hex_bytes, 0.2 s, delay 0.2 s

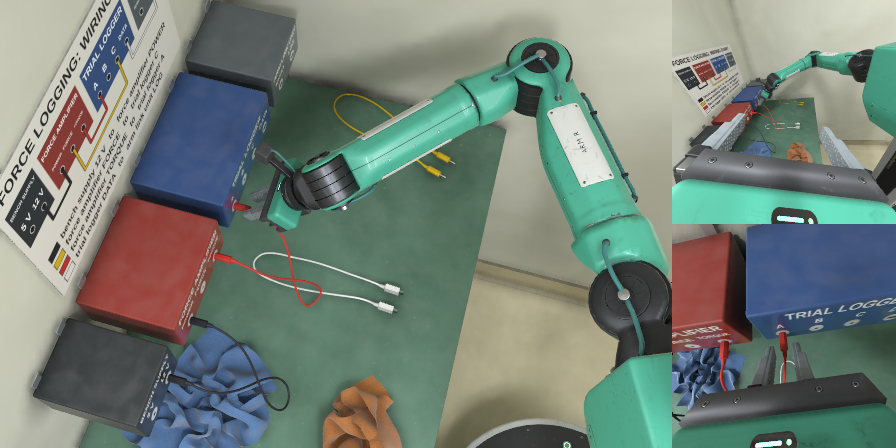R -144 1210 605, -64 75 17, 25 0 97, 25. L -1 920 -27, 9 24 97, 93 33 -17, 110. Camera 2266, 0 90 43, 100 0 0

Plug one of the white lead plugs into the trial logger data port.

6CE7A6701A127ED58CC688038047FF801800800000
